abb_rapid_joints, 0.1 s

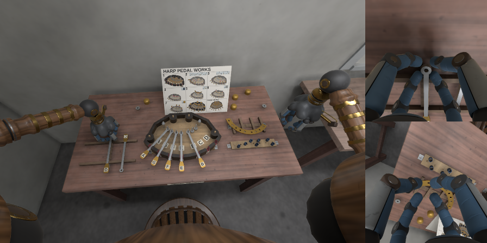R joints 96 52 -85 111 55 -107 -64, 493 -573 222, 0 0 -100, 31 95 0, 28, tips 0 -24 179, 24 0 179, 0 24 179, -24 0 179. L joints 63 72 -122 94 -113 61 -2, 596 389 27, 0 0 -100, 72 -70 0, 28, tips 0 24 179, 24 0 178, 0 -24 179, -24 0 179. Torso joints 525. Base. Head -4 58. Camera 104 -6 935, 52 -4 -85, -8 -100 0
T_ROB_R: MoveAbsJ [95.6,51.9,-84.8,111.3,54.7,-106.7,-63.7], vmax, fine, tool0;
T_ROB_R: g_MoveTo 28.5;
T_ROB_R: Set_thumb [0.0,-24.0,178.7];
T_ROB_R: Set_index [24.0,-0.2,178.5];
T_ROB_R: Set_middle [0.0,24.0,178.5];
T_ROB_R: Set_ring [-24.0,-0.2,178.5];
T_ROB_L: MoveAbsJ [62.6,72.4,-122.2,93.7,-112.9,60.7,-2.0], vmax, fine, tool0;
T_ROB_L: g_MoveTo 27.8;
T_ROB_L: Set_thumb [0.0,23.8,178.5];
T_ROB_L: Set_index [24.4,0.2,178.4];
T_ROB_L: Set_middle [0.4,-23.6,178.5];
T_ROB_L: Set_ring [-23.7,-0.1,178.5];
Set_torso [524.8];
Set_base [0.0,0.0,0.0];
Set_head [-4.4,58.1];

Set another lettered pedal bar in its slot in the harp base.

T_ROB_R: g_MoveTo 29.0;
T_ROB_R: Set_thumb [0.0,-23.9,178.7];
T_ROB_R: Set_index [24.4,-0.4,178.9];
T_ROB_R: Set_middle [0.0,24.6,179.0];
T_ROB_R: Set_ring [-24.4,-0.4,178.9];
T_ROB_L: MoveAbsJ [62.6,72.3,-122.2,93.8,-113.0,60.7,-1.9], vmax, fine, tool0;
T_ROB_L: g_MoveTo 23.4;
T_ROB_L: Set_thumb [0.0,20.8,178.5];
T_ROB_L: Set_index [21.4,0.2,178.5];
T_ROB_L: Set_middle [0.4,-20.6,178.5];
T_ROB_L: Set_ring [-20.7,-0.1,178.5];
